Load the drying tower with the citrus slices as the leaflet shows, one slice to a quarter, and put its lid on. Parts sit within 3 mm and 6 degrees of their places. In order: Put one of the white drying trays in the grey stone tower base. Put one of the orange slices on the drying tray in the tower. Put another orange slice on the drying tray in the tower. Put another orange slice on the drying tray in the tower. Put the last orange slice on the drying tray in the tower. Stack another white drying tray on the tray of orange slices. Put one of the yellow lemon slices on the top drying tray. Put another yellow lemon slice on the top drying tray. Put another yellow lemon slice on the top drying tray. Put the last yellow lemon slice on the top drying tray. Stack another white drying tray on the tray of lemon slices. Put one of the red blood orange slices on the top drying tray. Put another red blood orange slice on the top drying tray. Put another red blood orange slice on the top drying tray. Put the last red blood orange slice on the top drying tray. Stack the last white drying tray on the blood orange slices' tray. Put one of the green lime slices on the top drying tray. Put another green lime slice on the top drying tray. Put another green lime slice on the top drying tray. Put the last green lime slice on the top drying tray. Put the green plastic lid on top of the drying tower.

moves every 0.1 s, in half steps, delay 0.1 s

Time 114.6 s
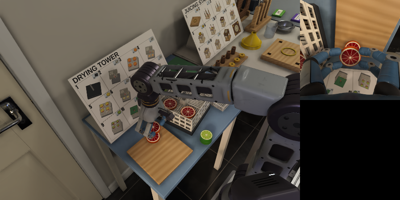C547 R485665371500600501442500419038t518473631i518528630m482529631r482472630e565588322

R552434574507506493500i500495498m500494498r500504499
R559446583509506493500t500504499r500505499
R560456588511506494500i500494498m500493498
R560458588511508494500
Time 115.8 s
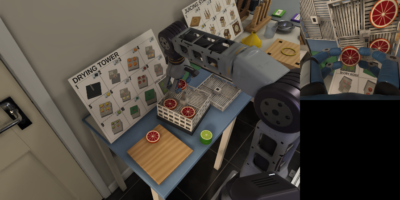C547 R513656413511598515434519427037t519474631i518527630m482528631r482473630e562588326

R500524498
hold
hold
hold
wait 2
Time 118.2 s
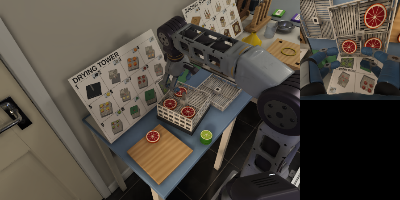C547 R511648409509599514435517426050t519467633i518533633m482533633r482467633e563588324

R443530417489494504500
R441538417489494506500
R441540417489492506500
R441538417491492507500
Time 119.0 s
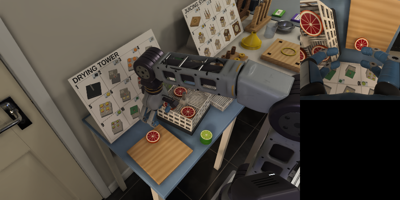C547 R488660375502600503441504420050t519467633i518533633m482533633r482467633e566588321

R482562475
R492550490
R498530498
R500512500
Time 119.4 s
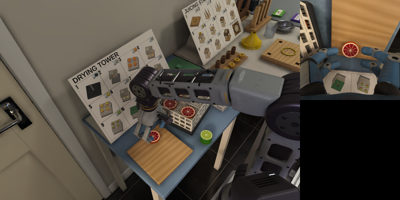C547 R483670368500600500442500418050t519467633i518533633m482533633r482467633e564588322

R500502500
hold
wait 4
R498518500
R498536500
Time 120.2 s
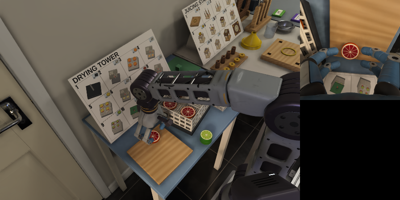C547 R483673368500600500442500418050t519467633i518533633m482533633r482467633e563588322

R498540500
R500528500
R500516500
hold
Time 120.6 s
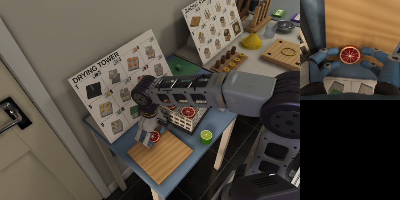C547 R483680368500600500442500418050t519467633i518533633m482533633r482467633e562588323

hold
hold
R500502500t500504498i500497498m500497498r500503498
Rt500506498i500496498m500495498r500505498
Ri500496498
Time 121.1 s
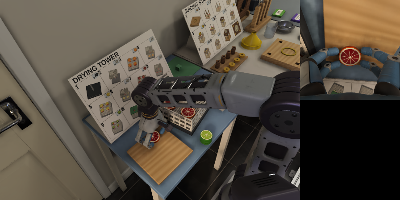C547 R483681368500600500442500418047t519469632i518532632m482532632r482468632e561588323

Rt500502499i500496499m500496499r500504499
Rt500503500i500495500m500495500r500505500
R500498502t500501500i500495500m500499500r500501500
R500484500t500502499i500498499m500497499r500503499
R500466500t500504498i500495497m500494497r500506497
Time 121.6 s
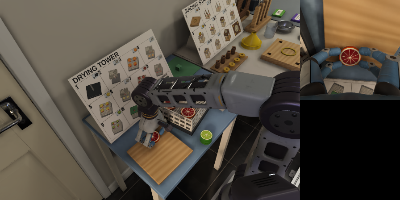C547 R483680368500600500442500418039t519472631i518527631m482529631r482472631e561588323

R502440500i500496498
R509422506500498498500r500505498
R524410516
R542412528503496496500r500505498
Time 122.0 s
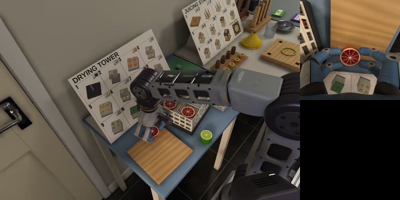C547 R483670369500600500443500418038t519473630i518527630m482529631r482472630e564588322

R562426541505496495500i500495498m500494498r500506498
R575444549507494493500
R582458557507494493500
R585462557509494493500
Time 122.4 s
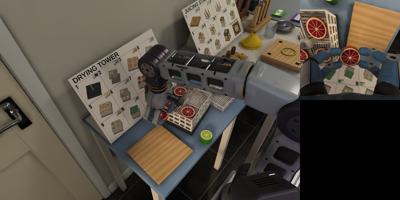C547 R494655376502600503445504417037t519474630i518527630m482528630r482472630e570588318

R587464558510494492500
R587464558510494492500
R587468560508494491500
R585474557510494492500
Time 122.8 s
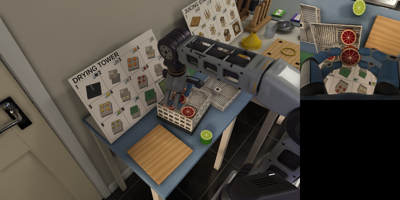C547 R510648387506599508449510415037t519474630i518527630m482528630r482472630e573588313

R578506554509494493500
R567540546507496493500
R543568532505496495500
R518574513
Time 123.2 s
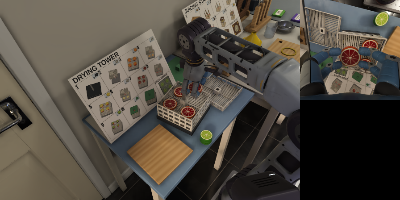C547 R528647399510599514453517413037t519474630i518527630m482528630r482473630e573588310

R504562503
R500544500
R500522500
hold
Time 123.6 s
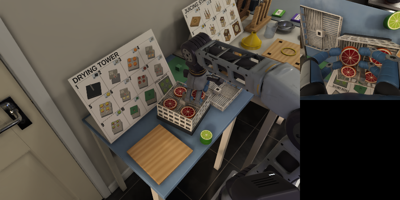C547 R530659401511598515454518413037t519474630i518527630m482528630r482473630e572588310

hold
R500500500
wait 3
R502506500t500502499i500498499m500497499r500503499
R502510500t500499500i500499500m500499500r500501500
R502510500i500501500m500501500r500499500
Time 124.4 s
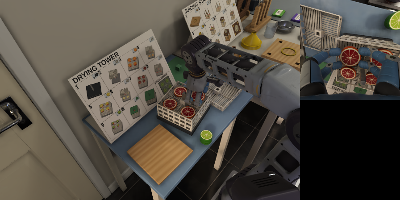C547 R530661401511598515454519413037t519474630i518527630m482528630r482473630e572588310

R500506502
R500504500t500499500i500502500m500502500r500498500
R500502500t500496500i500504500m500503500r500497500
Rt500494502i500506502m500505502r500495502
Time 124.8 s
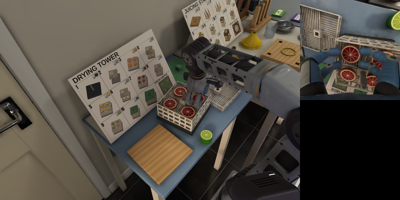C547 R530662401511598515454519413039t519473630i518528630m482529630r482471630e572588311

Rm500503502
Ri500503502
R500492500
R502478500500502500500
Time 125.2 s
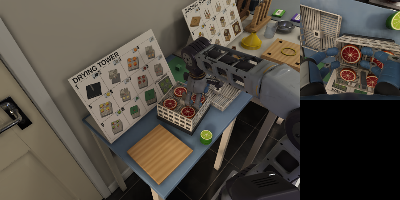C547 R530662401511598515454519413050t519467632i518533632m482533632r482467632e572588311

R512468514498504502500
R529468533495510503500
R545478557493516507500
R559486571490520508500
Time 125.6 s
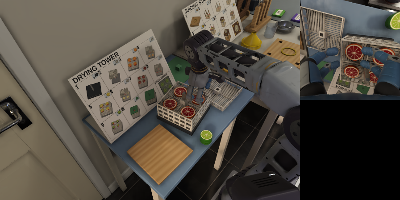C547 R533657404510599514451517414051t519467632i518534632m482533632r482467632e571588312

R565496580488522510500
R569502581488522510500
R564520576490520510500
R555544566492518509500
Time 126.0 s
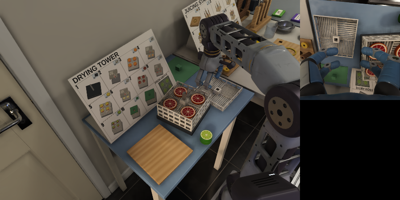C547 R545656419504600504438506422051t519467632i518534632m482533632r482467632e565588324

R540564550495514505500
R523572528498508502500
R508564510
R502548502
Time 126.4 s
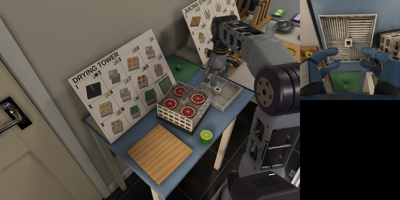C547 R553665429500600500431500428051t519467632i518534632m482533632r482467632e564589336

R500526500
hold
hold
R500500500
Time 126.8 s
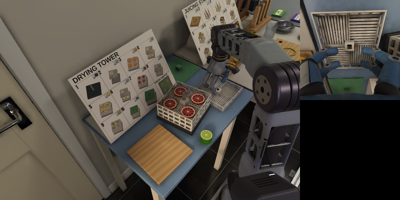C547 R554674430500600500431500428051t519467632i518534632m482533632r482467632e564589338

hold
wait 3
R500522500t500504498i500496498m500497498r500503498
R500544500t500502499i500497500m500498500r500502500
R500550500t500504499i500494499m500495499r500506499
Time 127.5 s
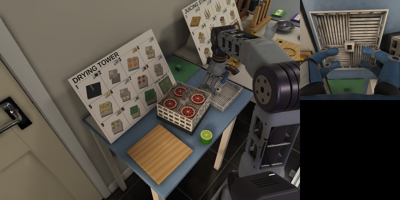C547 R554676430500600500431500428047t519469631i518532632m482532631r482468632e564589338

R500538500t500501500i500499499m500498499r500502499
R500520500t500499500i500500499m500500499r500500499
Rt500500499i500500499m500500499r500500499
Rt500501500
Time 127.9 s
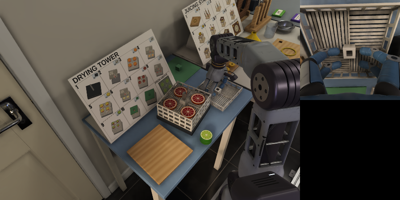C547 R554683430500600500431500428043t519470631i518529631m482529631r482471631e564589340

R500500500m500499500
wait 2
Rt500504500i500497500m500497500r500503500
Rt500507500i500493500m500494500r500507500
Rt500510500i500490500m500491500r500510500
Rt500509500i500489500m500489500r500511500
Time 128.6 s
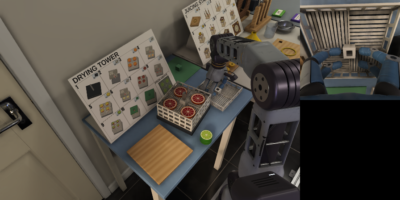C547 R554683430500600500431500428036t519475631i518526630m482526630r482474630e564589340

Rt500507500i500493500m500490500r500507500
Rt500493499i500501500m500495500r500505500
Rt500496498i500497498m500498499r500502499
Rt500502497i500490495m500494496r500507496
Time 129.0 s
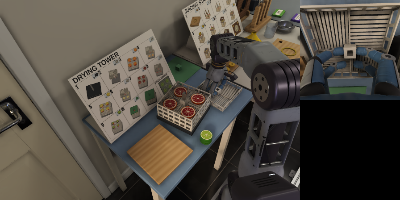C547 R554683430500600500431500428024t519480631i518520631m482515631r482484630e564589340

Rt500510496i500483493m500487493r500513493
Rt500511496i500484493m500486493r500514493
R500490500t500512496i500484493r500510496
R500474500i500483492m500493497
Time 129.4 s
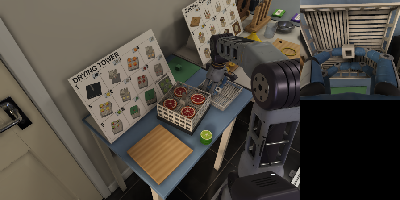C547 R554683430500600500431500428021t519479630i518516629m482506625r482493625e564589340

R500450500
R500426498i500484492m500494498r500505499
R498408498t499509495i500486493m500496499r500503499
R498394498t499507496i500488494m500498499r500501500
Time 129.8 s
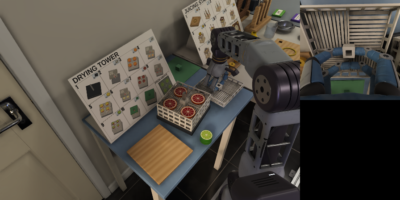C547 R554674430500600500431500428020t519480631i518516631m482506627r482494626e564589338

R487394492t500506497i500490495m500501500r500500501
R471400481498498500500t500505497i500492496r500499501
R447420464498494500500t500505498i500493497m500502501r500498501
R427448451500492500500t500504498m500502501r500498501
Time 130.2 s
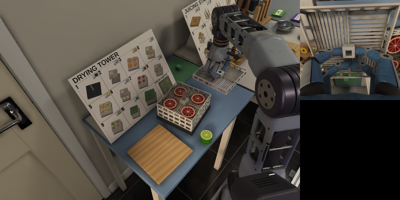C547 R551653428500600500431500428021t519479631i518516631m482507628r482493628e564588333

R413474440500490500500r500498501
R407490437500490502500
R405496437498490502500
R405496437498490502500t500505497m500499499r500501499
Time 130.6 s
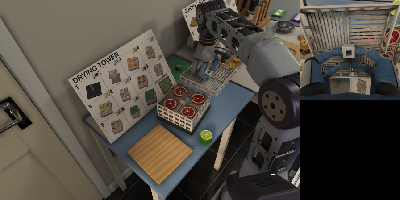C547 R535646417501600500435501424021t519479631i518516631m482509628r482491629e564588326

R411498442500490502500t500506497i500492496
R422496448500492502500i500491496m500498499r500502499
R440502459500494502500t500507497i500490495m500498499r500502499
R462512475
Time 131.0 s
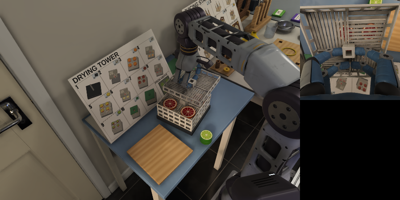C547 R517645405500600500441500420021t519479631i518516631m482508628r482492628e565588322

R482514489500498502500
R492508497498498500500t500506497
hold
Ri500491496r500500501
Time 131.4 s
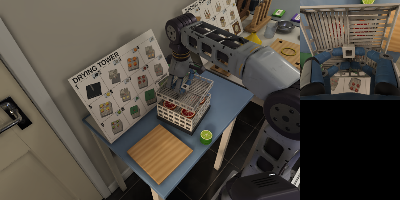C547 R512647401500600500442500418021t519479631i518516631m482507627r482493627e565588322

Rm500500501
Rt500505497i500492496
hold
Rm500501500r500499499
Rt500505498i500493497r500499500
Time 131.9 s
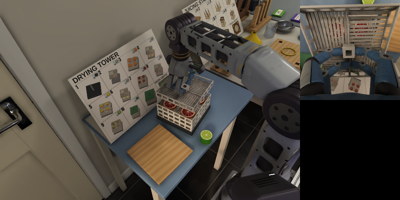C547 R512647401500600500442500418021t519479631i518516631m482508628r482492628e565588322

hold
Ri500492496
R500502500m500499500r500501500
R500508500500500502500
R500516500
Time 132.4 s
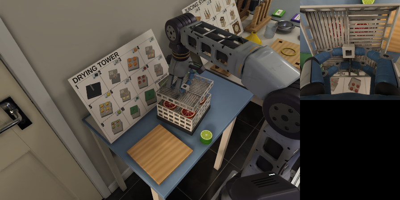C547 R512647401500600500442500418021t519479631i518516631m482508628r482492628e565588322

R500520500500500502500t500506497
R500524500
R500530500
R500536500t500505498m500501500r500499500
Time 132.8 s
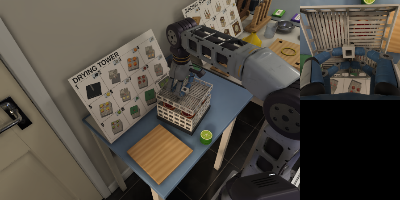C547 R512651401499600499442499418021t519479631i518516631m482508628r482492628e565588322

R500536500
R500528500
R500514500
R500504500t499506497m500499499r500501499
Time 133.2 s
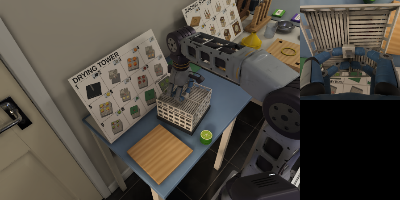C547 R512658401499600499442499418021t519479631i518516631m482508628r482491628e565588322

Ri500491496
hold
hold
R500502500t500503499i500495498
